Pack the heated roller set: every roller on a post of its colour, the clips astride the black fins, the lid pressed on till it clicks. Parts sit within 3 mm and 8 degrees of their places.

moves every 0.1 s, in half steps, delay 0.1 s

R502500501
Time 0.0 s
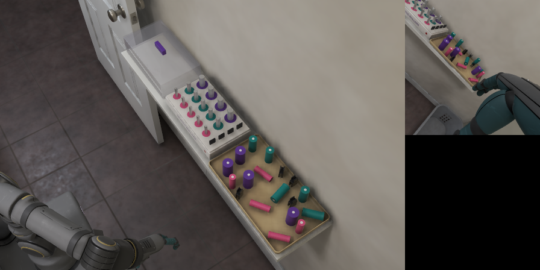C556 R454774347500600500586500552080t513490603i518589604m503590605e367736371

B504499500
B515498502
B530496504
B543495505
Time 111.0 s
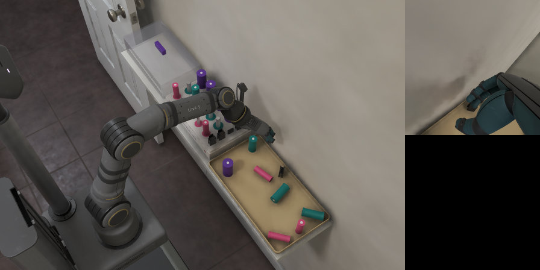C556 R531804449520595526580500440029t513518604i517560605m504560606e435741410

R575556407503450499500
R564562420503454499500
R548562441501462498500
R531556462501470498500
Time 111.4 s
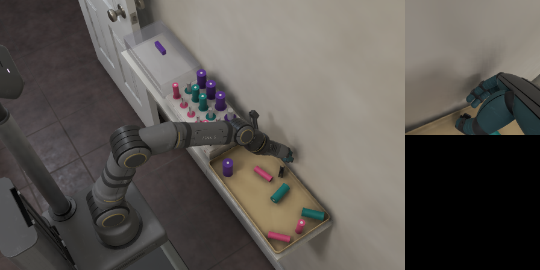C556 R541811437512594531592501461029t513518604i517560605m504560606e440742404

R516538479
hold
hold
R501502498500498500500
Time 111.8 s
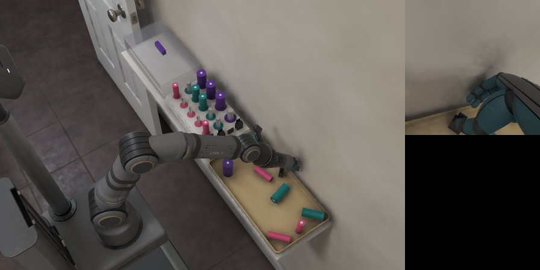C556 R545818432509594533596500473029t513518604i517560605m504560606e445744401

hold
hold
hold
R499522502t500503500i500497500m500497500
R498544504500502500500t500505500i500495500m500494500
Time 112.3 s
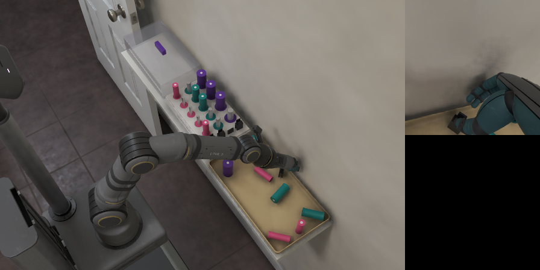C556 R545819432509594533596500473029t513518604i517560605m504560606e446744401

R498556504t500505500
R501554503t500504500i501495500m500494500
R501538503t500504500i501495500m500494500
Rt500504500i500495500m500494500
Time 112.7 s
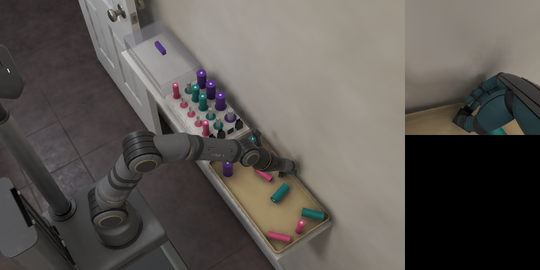C556 R544825433509594533596500473018t513523604i517555605m504554606e448745403

Rt500504500i500495500m500494500
Rt500499500i500495500m500498499
Rt500501500i500499500
Rt500507498i500497499m500498499
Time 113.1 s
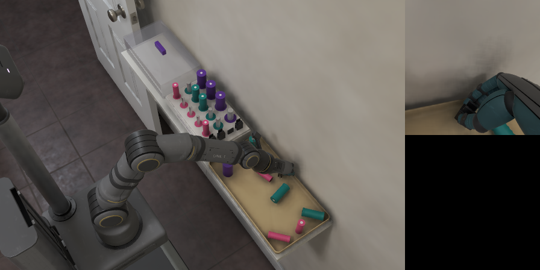C556 R544828433509594533596500473011t513525605i518550606m504548606e449746403

Rt501513497i499495498m500496499
Rt501515495i499492497m500495498
R501500498
Rt501514496i500491497m500494498
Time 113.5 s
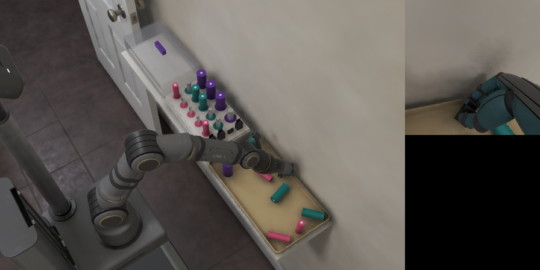C556 R544828433509594533596500473010t513527604i518549605m504548606e449746403

R501496498
R498470499501504498500
R494442504501510498500
R473418520501522498500
